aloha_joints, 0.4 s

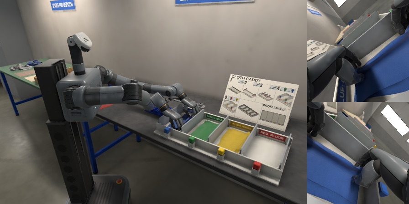R joints 95 30 -109 99 55 -86 135, 607 -24 37, 14 -12 -98, 79 -59 18, 25, tips 17 26 123, 25 68 124, 6 68 124, -14 68 121. L joints 45 39 -41 83 57 -48 1, 717 121 36, 15 -12 -98, -78 60 -20, 27, tips 17 -25 123, 25 -68 125, 6 -68 125, -14 -68 121. Torso joints 601. Base. Camera 514 -1097 728, -4 90 -43, 100 3 -4
[0.783, 0.687, -0.707, 1.453, 1.000, -0.835, 0.013, 0.28, 0.017, -0.025, 0.123, 0.025, -0.068, 0.125, 0.006, -0.068, 0.125, -0.014, -0.068, 0.121, 1.661, 0.520, -1.895, 1.721, 0.964, -1.496, 2.351, 0.26, 0.017, 0.026, 0.123, 0.025, 0.068, 0.124, 0.006, 0.068, 0.124, -0.014, 0.068, 0.121, 0.601, 0.000, 0.000, 0.000]

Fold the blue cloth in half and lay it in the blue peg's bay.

[0.802, 0.706, -0.695, 1.486, 1.002, -0.878, 0.034, 0.28, 0.017, -0.025, 0.123, 0.026, -0.069, 0.124, 0.006, -0.069, 0.125, -0.014, -0.068, 0.121, 1.684, 0.554, -1.865, 1.754, 0.984, -1.513, 2.332, 0.27, 0.017, 0.026, 0.123, 0.025, 0.068, 0.124, 0.006, 0.068, 0.124, -0.014, 0.068, 0.121, 0.601, 0.000, 0.000, 0.000]
